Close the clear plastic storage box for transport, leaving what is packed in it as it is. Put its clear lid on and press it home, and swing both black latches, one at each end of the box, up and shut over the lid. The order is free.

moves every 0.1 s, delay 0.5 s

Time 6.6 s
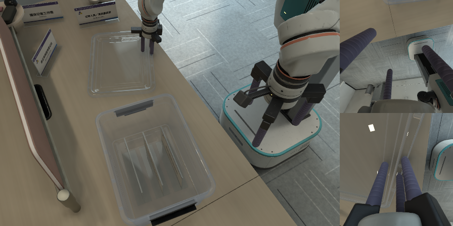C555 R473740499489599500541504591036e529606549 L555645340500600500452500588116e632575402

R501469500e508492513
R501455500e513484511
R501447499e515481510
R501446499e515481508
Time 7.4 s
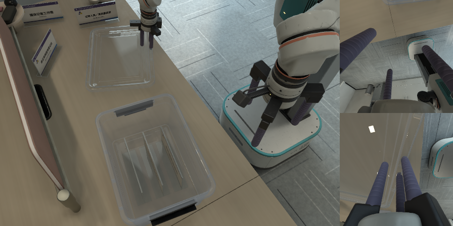C555 R473722500490600499541505591036e533606565 L555645340500600500452500588116e633575402

R511466463500498501500e504486475
R514478456500498501500e500490468
R515489453499497501500
R515496451499497501500
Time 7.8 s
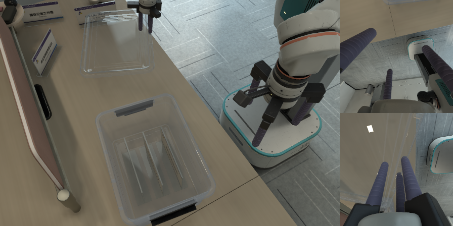C555 R474700496490600499540505591036e540598566 L555645340500600500452500588116e632575402

R515499451499497501500e495500461
R515500450499497501500e494503462
R515501451499497501500e496504461
R516501451499497500500e498505460
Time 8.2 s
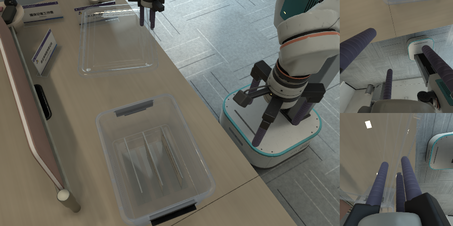C555 R479690478490599499537504593036e541593553 L555645340500600500452500588116e632575402

R516501451499497501500e499507460
R515500451499497501500
R515500451498496501500
R515501451498496501500e502513461
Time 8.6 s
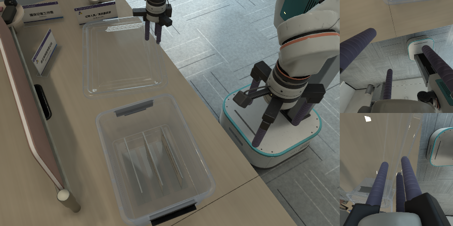C555 R486691455490600499533504594036e540593536 L555645340500600500452500588116e632575402

R515501451499497501500e503516460
R515500451499497501500e505518459
R515500451499497501500e507519459
R515501452499497501500e508522459
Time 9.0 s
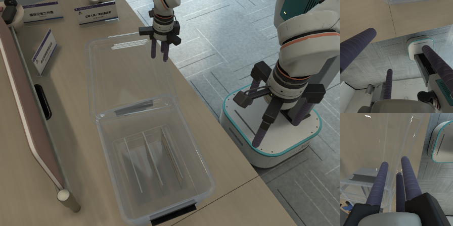C555 R491691436491600499529504596036e540596518 L555645340500600500452500588116e632575402

R515501452498497501500e509525459
R515501452498497501500e509531460
R513500455499497501500e511535461
R511500462e513534465
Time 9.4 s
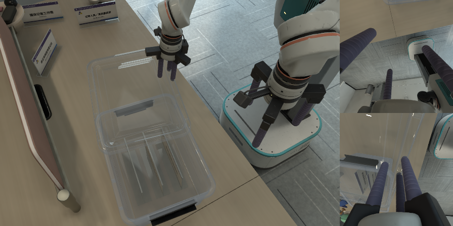C555 R498692414491600498524504597036e543603500 L555645340500600500452500588116e633575402

R510500467499498501500
R508500473
R507499478498499501500
R506498484498499501500
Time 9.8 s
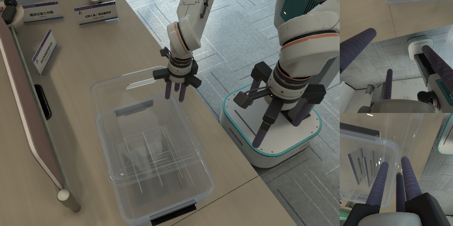C555 R505694389491600498519504598036e547615482 L555645340500600500452500588116e633575402

R503499493
hold
hold
R500498503499500501500
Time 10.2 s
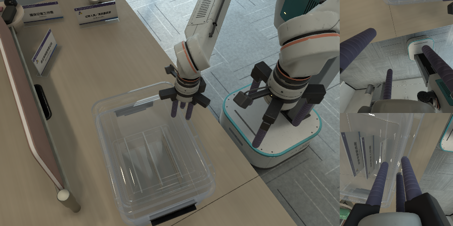C555 R508694377491600498517504598036e554629469 L555645340500600500452500588116e633575402

hold
R501498502
hold
hold
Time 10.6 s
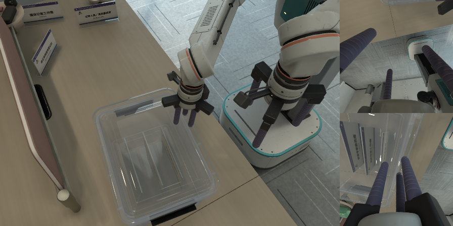C555 R509694373491600497516505599036e557632466 L555645340500600500452500588116e633575402

R501498503
R501498504
hold
hold
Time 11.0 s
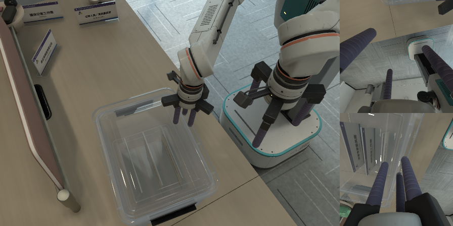C555 R509694373491599496516505599036e556632466 L555645340500600500452500588116e633575402

hold
R501505502
R501510503
R500510504
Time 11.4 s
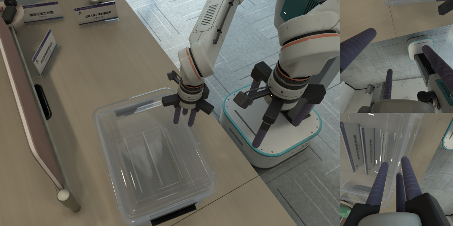C555 R509694374491599496516505599036e556631467 L555645340500600500452500588116e633575402

R500507503499500502500
R501507502
R501506501500500500531
R500504502
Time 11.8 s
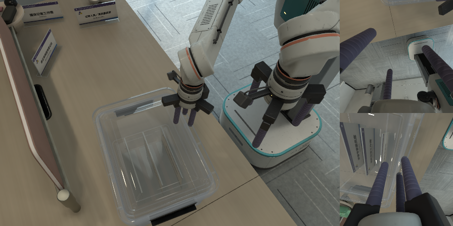C555 R509697374491599497516505599036e555631467 L555645340500600500452500588116e633575402

hold
hold
hold
hold
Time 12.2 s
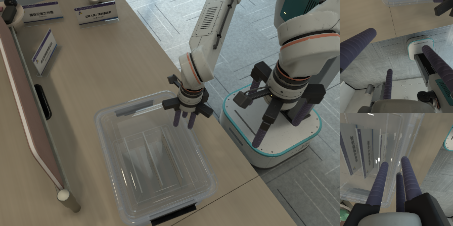C555 R509700374489599496516506599036e555631467 L555645340500600500452500588116e633575402

hold
hold
R501485502
R499473500498500500500
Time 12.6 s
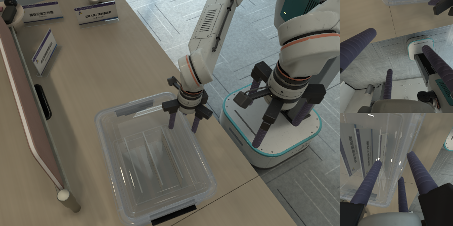C555 R509701374490599497516505599068e555632467 L555645340500600500452500588116e633575402

R490476493492503501500
R480486485486506502500e491504505
R473493481483507502500
R472497480482507502500
R473497480482507503500
R474496480482507503500
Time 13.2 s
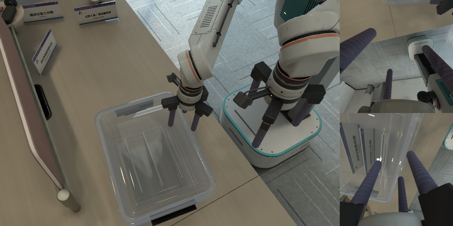C555 R508694373489599494517508598068e555629468 L555645340500600500452500588116e632575402

R474497481482507503500
R475500482483507502500
R483510488489504501500
R492518495494502501500
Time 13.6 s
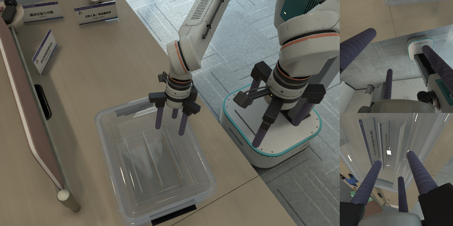C555 R495691363484593468527535590068e550630471 L555645340500600500452500588116e632575402

R499515499
R500507502
R501504502
R501505502
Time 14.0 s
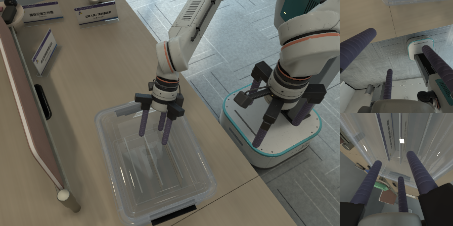C555 R484693355478584451534554577068e547634473 L555645340500600500452500588116e633575402

R501507501
R501510500
hold
hold
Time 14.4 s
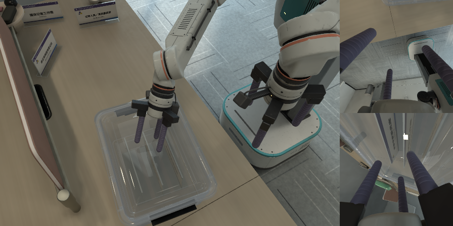C555 R483697354477583449534556576068e546635473 L555645340500600500452500588116e633575402

R501500500 L494506497503498503500
R501491502500500500505 L489512493506497506500
R501481508497501498500 L487517489508496509500
R501474518494501495512 L485518489509494511500
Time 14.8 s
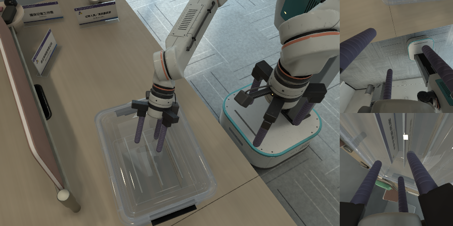C555 R483698354477583449534556575067e546637473 L555645340500600500452500588116e632575402

R501477526492501493500e475475537 L484518490510493512500
R501486528491501491507e474483540 L483519489510494512500
R500491529490501490500e476487541 L482521486510494512500
R500491529490502490507e477492542 L481522485511494513500
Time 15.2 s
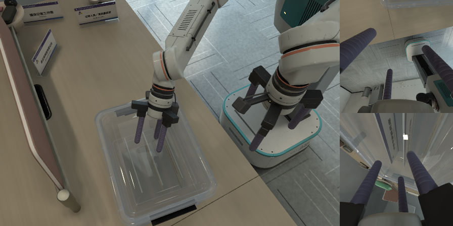C555 R483696354477583449535556575068e545632475 L552649337494600506450492586116e632578395

R501490530490502490500 L482522485511494513500
R501489531490501490508 L482521485511493513500
R500490531490501489500 L482520486511493513500
R499490531490501489507 L481520486511493513500
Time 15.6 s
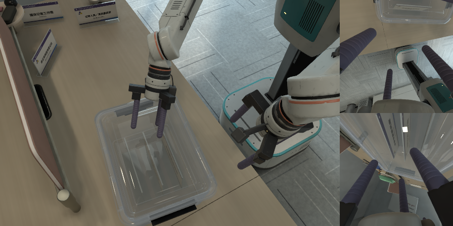C555 R483688366486577438544561566087e535620493 L543660331474594522445467577116e633586382

R499492531490501490500 L481520485511493513500
R499492530490502490504 L481520485511493513500
R498496529490502490500 L482520485511494513500
R496501527490501490500 L482520484511494513500
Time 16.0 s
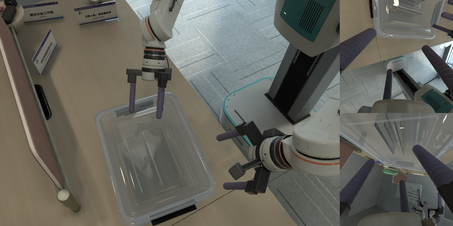C555 R483684377493569428554563556102e527618514 L536669324457584533446447565116e635597369

R494509525490501490500 L482520484511493513500
R492516523489501489503 L482519484511493513500
R492521520489501490500e490554525 L482519484511493513500
R492524517490501490500 L483519485511493513500e482548494
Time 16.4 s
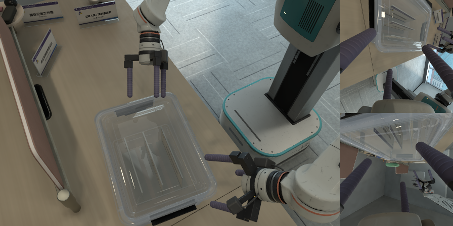C555 R483681390500557418565562544113e521624533 L527678317439568541452427549116e634613358

R495525508491501491500 L484519489510493512500e484546496
R498525498491502492500 L485519495510494512500e489545498
R502520492492502493500 L490518502509494511500
R503515491494501495500 L495517510506495508500
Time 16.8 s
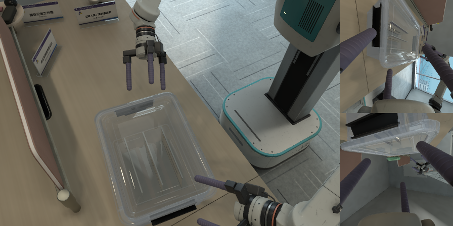C555 R480686400506543410575558533116e516642547 L519687309424547544463412531116e631632351

R503508495496500497500 L498509512504497505500
R502502499
hold
hold
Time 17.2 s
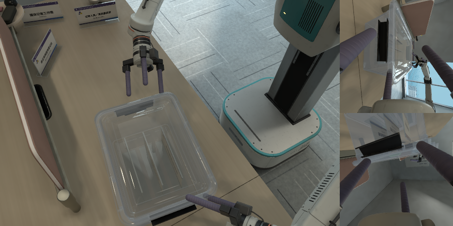C555 R478698401509529405583550523116e515660549 L511698305412524542479403511116e628648349

hold
hold
hold
R500499500 L502497503
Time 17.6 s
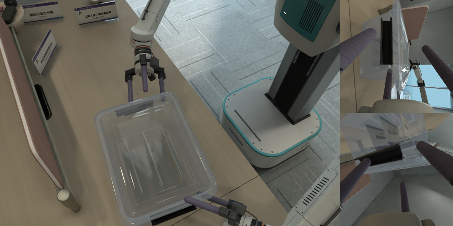C555 R479701400510525404585549521116e515665548 L511700308410518540483402507116e630648348

hold
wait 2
R505498494500501500500 L496498509499501500500
R508497487 L492498516499502500500
R509497485500501500500 L493498518
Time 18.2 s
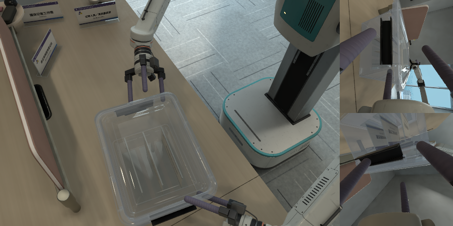C555 R478701399510525404585549521116e515665548 L511700308410518540483402507116e630648348

R506498487 L496498516
R504494493 L498494510
R502491499 L500491504
R500492505 L502492499
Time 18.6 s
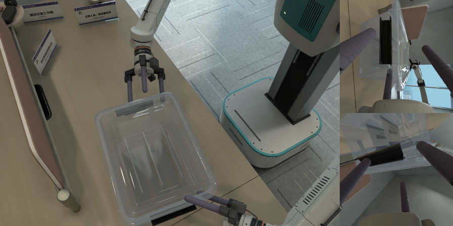C555 R480700397509525404585549521116e515664546 L509700310411519541483402508116e629647349

R498494509 L504494495
R496495513 L505495491
R496493514 L506493489
R496489514 L506489490
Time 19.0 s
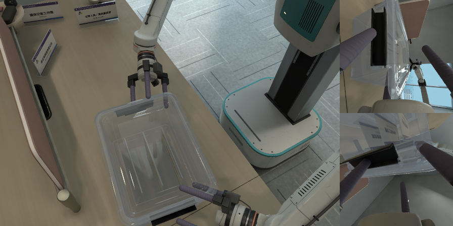C555 R481699392508526404585548520116e515662543 L508699315411519541483402509116e630643349

R497484513 L505485490
R498481511 L504480493
R499480507 L503478497
R500481504 L501479500
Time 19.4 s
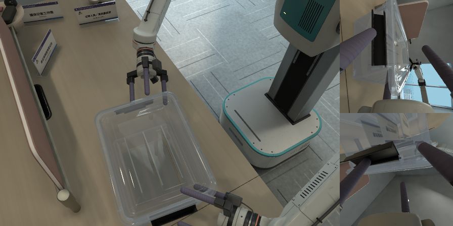C555 R480698397508525404585548520116e515661547 L509697310411519542483402508116e630645349

R501482501e499496497 L500482503
R501484497e500497495 L499484506
R502488495e499496491 L499488508
R503492495 L499492508
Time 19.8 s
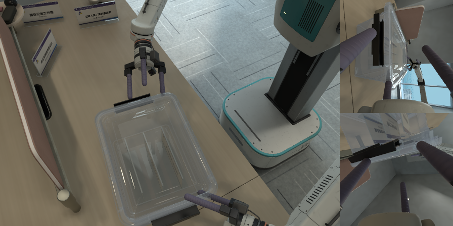C555 R478691401508525404585549520116e515657550 L511691306411519542483402508116e630644349

R503496495 L499495508
R505496494 L498495510
R507496492 L496495512
R508496490 L495496514
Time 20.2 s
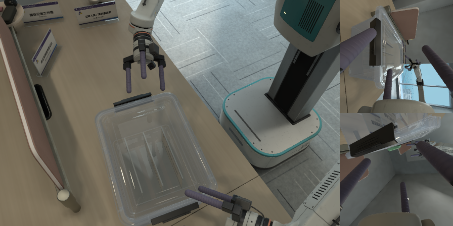C555 R479685400508525404585549520116e515654550 L510684307411519542483402508116e632640349

R508496488 L495496516
R509496488 L494496516
hold
hold
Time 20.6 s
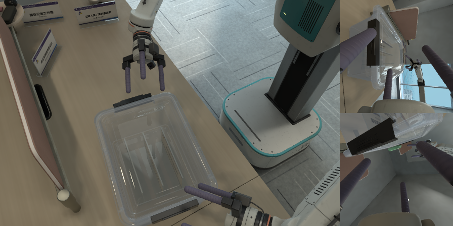C555 R478684399507527404585549520116e515651549 L510684308411521540482402510116e633637349

hold
R506496499 L497495506
R503494509 L501493497
R497488520 L509488487
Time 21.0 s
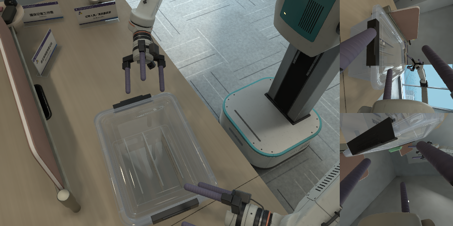C555 R478684398507530405585549521116e515649547 L510684309411522539481403513116e634635349

R493484530 L517484480
R496478529 L520478483
R498473525 L521475489
R499476519 L517477494
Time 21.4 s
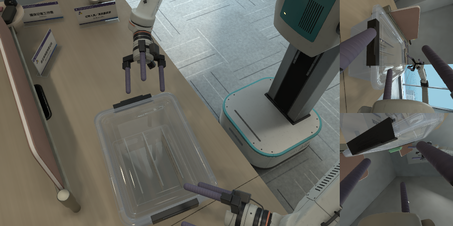C555 R479683398508529404585549521116e515650549 L510683309411522541482402512116e633637349

R500483513 L512483497
R499492507 L506492499
hold
L500499502
